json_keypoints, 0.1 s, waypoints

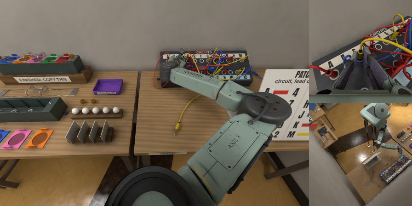R 919 -194 969, 86 -48 -19, -51 -82 -27, 15. Base. Head -2 47. Camera 233 -2 1313, 68 -2 -73, -3 -100 0
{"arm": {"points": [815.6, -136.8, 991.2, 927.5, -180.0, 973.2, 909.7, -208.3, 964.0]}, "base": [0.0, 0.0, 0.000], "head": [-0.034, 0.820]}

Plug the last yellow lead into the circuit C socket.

{"arm": {"points": [817.0, -137.5, 991.3, 924.8, -185.9, 968.2, 914.4, -202.4, 962.8]}, "base": [0.1, 0.4, 0.000], "head": [-0.025, 0.819]}
